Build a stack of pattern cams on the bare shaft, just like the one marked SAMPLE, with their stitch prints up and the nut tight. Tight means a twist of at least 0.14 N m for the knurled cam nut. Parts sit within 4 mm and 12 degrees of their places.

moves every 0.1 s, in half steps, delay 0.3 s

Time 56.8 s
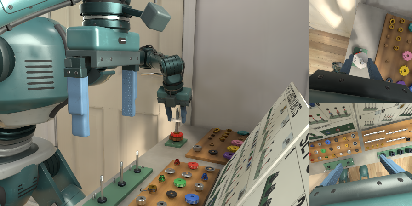C511 R482528344500600500460500408110e437506294 L521568482516592536592500460042e490508534

L500508500
hold
hold
hold
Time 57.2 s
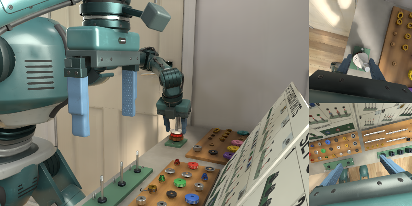C511 R482528344500600500460500408110e437506294 L521572482515592536592500461051e491509533

L500476500
L500448500
L500412500
L503388499
L509388501497502501500
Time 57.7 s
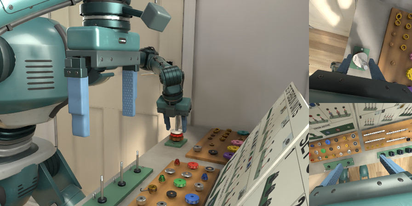C511 R482528344500600500460500408110e437506294 L521567482515592536592500461051e490508534

L518410502496500502483
L546460503490500505500
L574510502483500508500
L597548504476500511500
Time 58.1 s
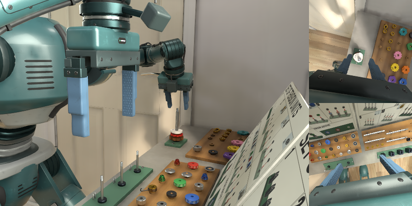C511 R482528344500600500460500408110e437506294 L522545482515593534592500461049e490505534

L608566504474500512500
L613574505472500511500
L610576505473500509500
L598578505477500507500
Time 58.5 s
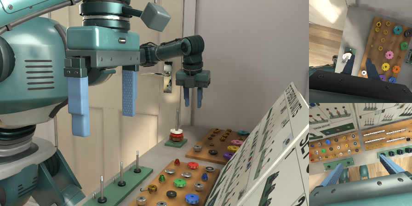C511 R482528344500600500460500408110e437506294 L544554483506598517592501461034e492506533

L581578503481500507500
L548562502488500504500
L519538503
L503518502
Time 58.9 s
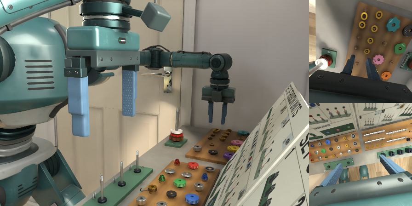C511 R482528344500600500460500408110e437506294 L561567484500600502592501461034e500509526

L502510501
hold
hold
Le500472500
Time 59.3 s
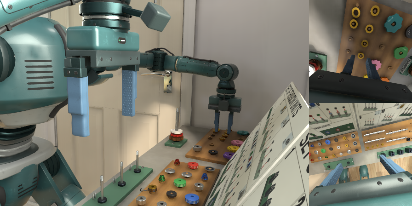C511 R482528344500600500460500408110e437506294 L564573484500600500592500461034e501510525

Le500472500
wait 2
L500512500
L500524500
L498532499
L498530499
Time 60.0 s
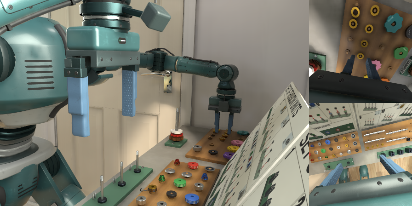C511 R482528344500600500460500408110e437506294 L564574484500600500592500461034e501511525

L500518500
hold
hold
L500500500500500500475
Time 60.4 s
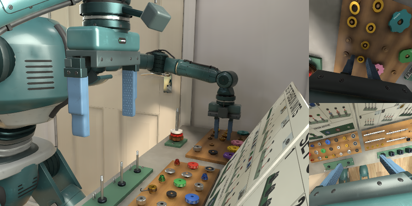C511 R482528344500600500460500408110e437506294 L564579484500600500592500461034e502512525

hold
hold
hold
hold
hold
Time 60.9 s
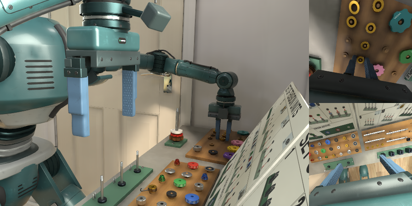C511 R482528344500600500460500408110e437506294 L564579484500600500592500461022e502512525

L497478501
L490454501
L462432497
L429422496
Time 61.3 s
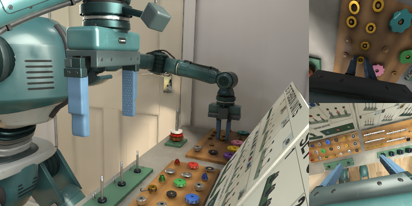C511 R482528344499600500460500408110e437506294 L563576484500600500592500461021e501512525

L408418496
L399420496
L396422493
L396424493499502502500
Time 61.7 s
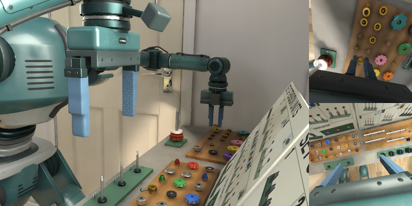C511 R482528344499600500460500408110e437506294 L548560483501600500592499461021e493508532

L403434496
L415450496
L438488497
L466524498
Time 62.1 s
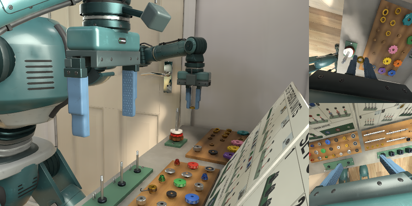C511 R482528344499600500460500408110e437506294 L530547482501600500592499460021e481506539

L486530500
L496516500
hold
hold
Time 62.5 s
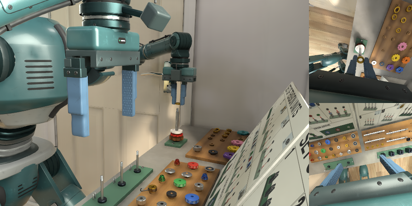C511 R482528344499600500460500408110e437506294 L521548482500600500592500460021e476506541

hold
L500502500
hold
L500506500
L500508500
L500510500
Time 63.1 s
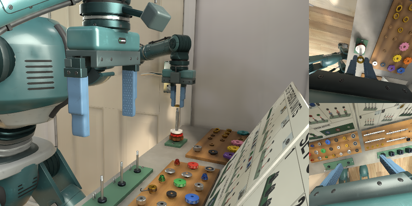C511 R482528344500600500460500408110e437506294 L521549482500600500592500460021e476506541

L500510500
L500510500
L500510500
L500512500
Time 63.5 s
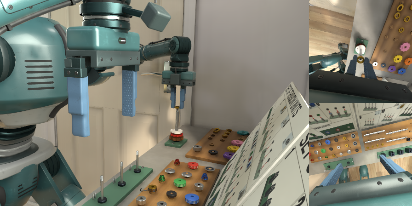C511 R482528344500600500460500408110e437506294 L521551482500600500592500460021e475506541

L500512500
L500510500
L500510500
L500508500
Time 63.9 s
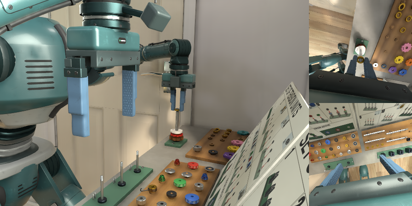C511 R482528344500600500460500408110e437506294 L521553482500600500592500460021e475506541

hold
hold
hold
L500514500
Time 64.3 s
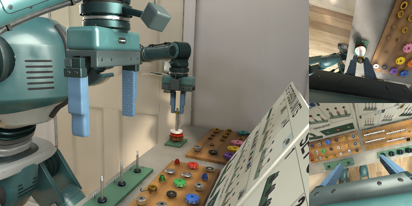C511 R482528344500600500460500408110e437506294 L521555482500600500592500460021e475506541

L500532500
L500554500
L500566500
L500558500
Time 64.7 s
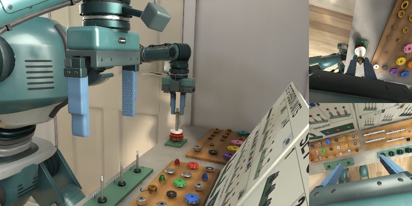C511 R482528344500600500460500408110e437506294 L521559482500600500592500460021e475506541

L500540500500500500514
L500520500500500500509
hold
hold
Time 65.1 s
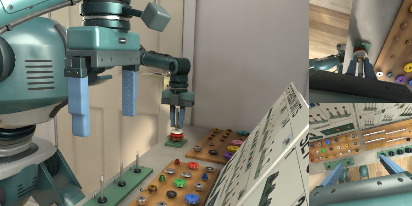C511 R482528344500600500460500408110e437506294 L521570482500600500592500460024e475506541

L500500500
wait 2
L500480500
L500454500e496504502
L500420500e499504502
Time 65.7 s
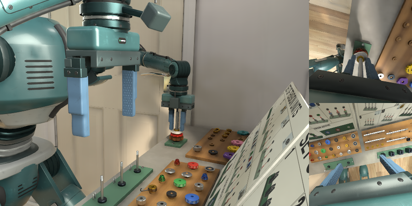C511 R482528344500600500460500408110e437506294 L521570482500600500592500460030e476506541

L501398498e506504499
L506402494
L516426486500502500523
L540470466
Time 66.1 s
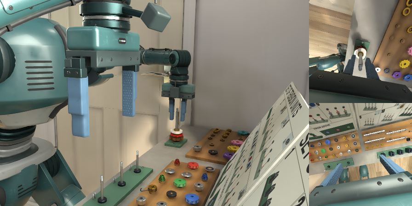C511 R482528344500600500460500408110e437506294 L521553482500600500592500460030e475506541

L563508445502502501500
L580532430502504501500
L586538424500504500500e594502436
L588540423500504500500e589504430
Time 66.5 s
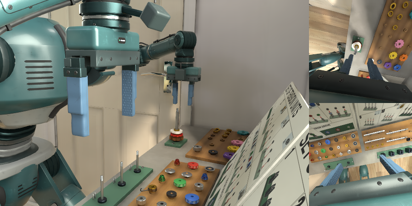C511 R482528344500600500460500408110e437506294 L529547475500600500591500459052e487506536

L588540423500504500500e581506423
L589540422499504497500e573510418
L589540422499504497500e567508412
L589542422499506497500e559516407
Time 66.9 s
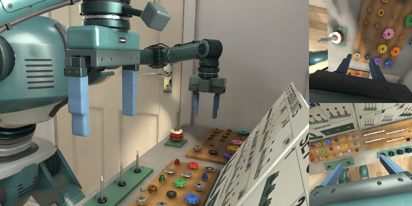C511 R482528344500600500460499408110e437506294 L547555459499600500590501456053e505507521

L588542423e551518404
L576550435499504497500e538520413
L560554450e527522427
L534544472e512518458
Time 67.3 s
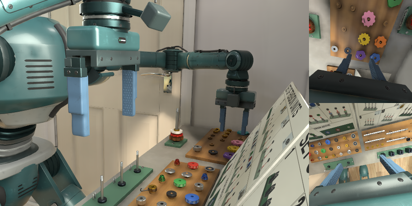C511 R482528344500600500460500408110e437505294 L567564441499600500588501453053e519510501

L514528490e505508484
L504516500e502504497
hold
hold
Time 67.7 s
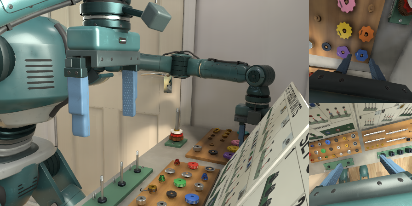C511 R482528344500600500460500408110e437506294 L573572436500600500588500452053e522513491

hold
hold
L501514498500500500503
L499528497
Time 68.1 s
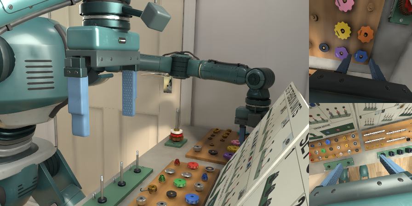C511 R482528344500600500460500408110e437506294 L574573436500600500588500452053e522514491

L499534497
L500528500
L500516500
L500506500
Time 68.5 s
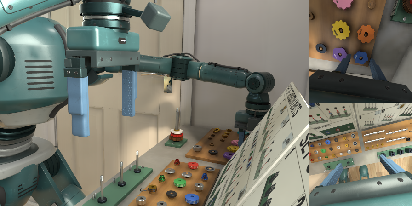C511 R482528344500600500460500408110e437506294 L574578435500600500588500452056e522516490

hold
L500500500500500500475
hold
hold
hold
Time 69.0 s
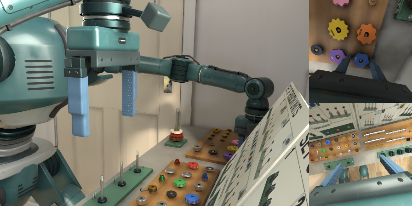C511 R482528344500600500460500408110e437506294 L574580435500600500588500452052e522517490

hold
hold
hold
hold
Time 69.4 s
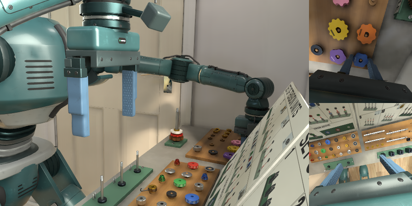C511 R482528344500600500460500408110e437506294 L574580435500600500588500452042e522517490

L499480502
L494460506
L473446523
L448444545500498500500
L430446562500496500500
L419452572501496503500
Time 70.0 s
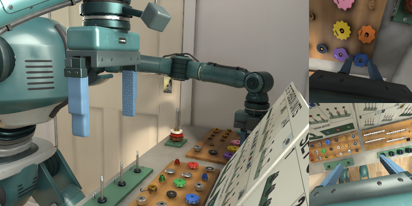C511 R482528344499600500460500408110e437506294 L571573437500600500588500452042e521514494

L414454576501496503500e442480596
L412456577501496503500e438476591
L412456577501496503500
L412456577501496503500
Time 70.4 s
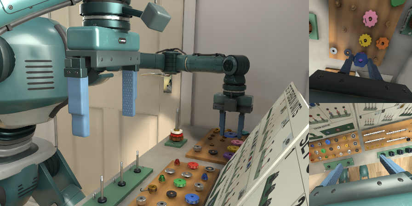C511 R482528344499600500460500408110e437506294 L553561454501600500589499455042e512510513

L414452576499496502500
L414454576499496502500
L417458573501496503500
L426464565501496503500
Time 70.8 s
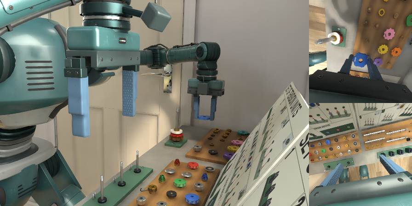C511 R482528344500600500460500408110e437506294 L535551470501600500590499457042e496507530

L448490545
L469514527
L485520512
L495510504
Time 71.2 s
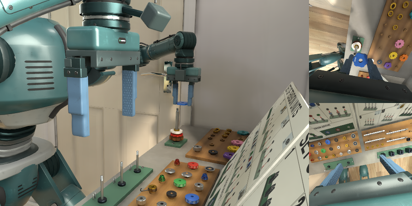C511 R482528344500600500460500408110e437506294 L522546481501600500591499459042e478506540

L500504500
hold
hold
hold
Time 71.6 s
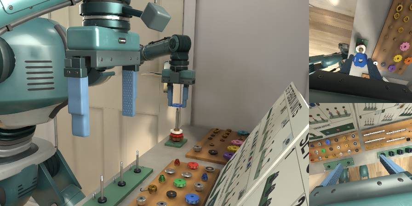C511 R482528344500600500460500408110e437506294 L520549482500600500591500459042e475506541

L500502500500498500500
hold
L501506498
L501508498
L500510500
L499510502
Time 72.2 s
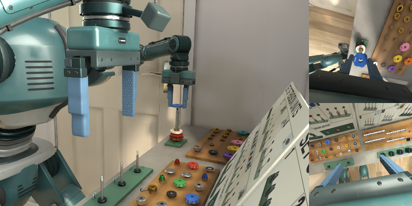C511 R482528344500600500460500408110e437506294 L521550482500600500592500460042e476506541

L500510500
L500510500
L500510500
L500512500
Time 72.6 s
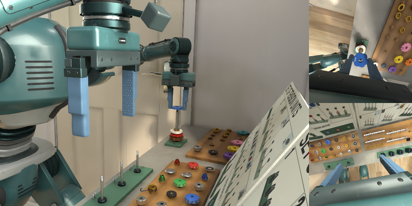C511 R482528344500600500460500408110e437506294 L521552482500600500592500460042e475506541

L500512500
L500510500
L500508500
hold
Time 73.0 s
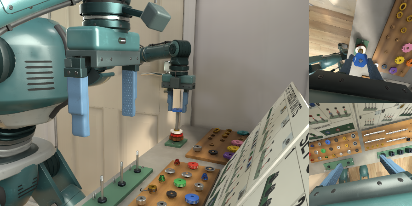C511 R482528344500600500460500408110e437506294 L521554482500600500592500460042e475506541

hold
hold
L500512500
L500530500
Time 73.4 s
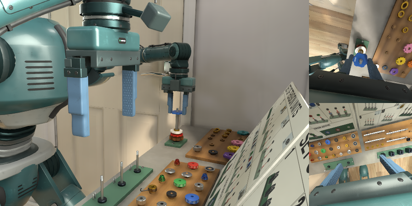C511 R482528344500600500460500408110e437506294 L521555482500600500592500460042e475506541

L500550500
L499562502
L497556501
L498540499500500500514
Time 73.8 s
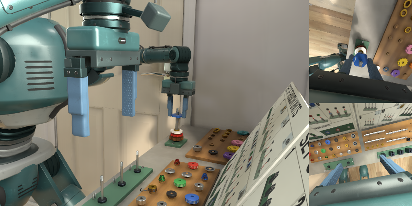C511 R482528344500600500460500408110e437506294 L521561482500600500592500460042e475506541

L497520501502500501509
L500506500
L500500500500500500500
hold
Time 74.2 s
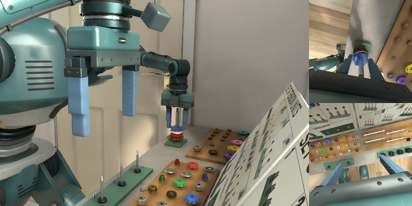C511 R482528344500600500460500408110e437506294 L521570482500600500592500460055e475506541

hold
L500476500
L500448500
L503412499
L504392500500500500483
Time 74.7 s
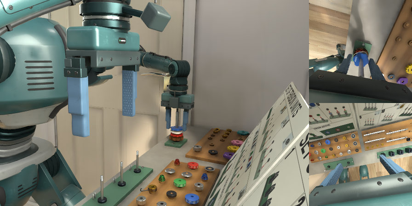C511 R482528344499600500460500408110e437506294 L521567482500600500592500460051e475506541

L515408502
L531444507
L563492516
L592530522
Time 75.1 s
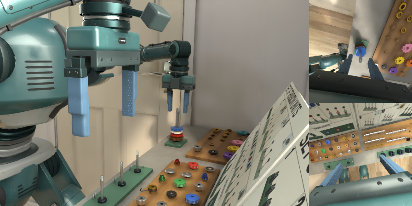C511 R482528344500600500460500408110e437506294 L523548482500600500592500460034e476506541

L611552527
L617558528
L618560530e559506466
L616560530e559506462
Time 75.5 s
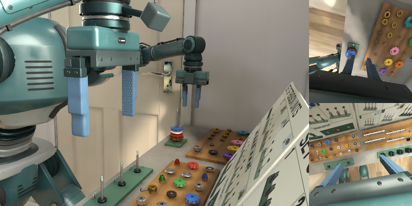C511 R482528344500600500460500408110e437506294 L539552486499600500592501460034e484507537

L602564526e556510460
L582566521e544512464
L548552514
L519532507
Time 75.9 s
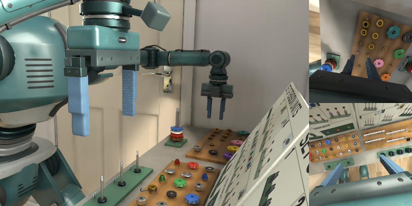C511 R482528344500600500460500408110e437506294 L564567493499600500592501460034e497509529

L503516502
L500508500
hold
hold
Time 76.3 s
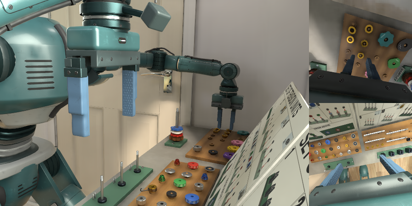C511 R482528344500600500460500408110e437506294 L568572494499600500592501460034e501510526

hold
L500512500
L500524500
L500532500
L500530500
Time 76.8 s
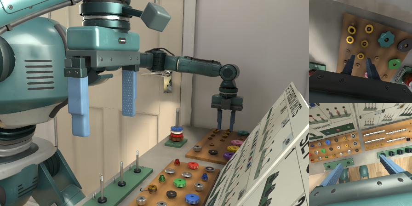C511 R482528344500600500460500408110e437506294 L568574494500600500592500460034e501510526

L500518500
hold
hold
L500500500500500500475
